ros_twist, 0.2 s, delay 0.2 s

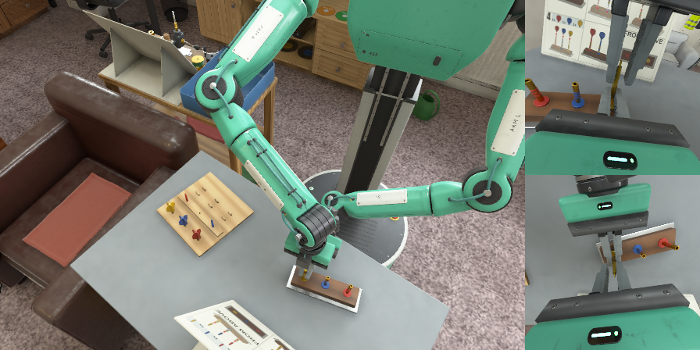R 593 -70 105, 1 1 -100, 5 100 1, 16. L 595 -66 59, 96 -9 -27, -10 -100 -1, 8. Base. Camera 992 -23 1012, -55 -23 -80, -39 92 0

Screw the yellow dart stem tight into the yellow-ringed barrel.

right_twist: {linear: {x: -0.004, y: -0.002, z: 0.002}, angular: {x: -0.01, y: 0.01, z: 1.12}}
right_gripper: {position: 0.016}
left_twist: {linear: {x: 0.000, y: 0.000, z: 0.000}, angular: {x: 0.00, y: 0.00, z: 0.00}}
left_gripper: {position: 0.000}
cmd_vel: {linear: {x: 0.000, y: 0.000}, angular: {z: 0.00}}
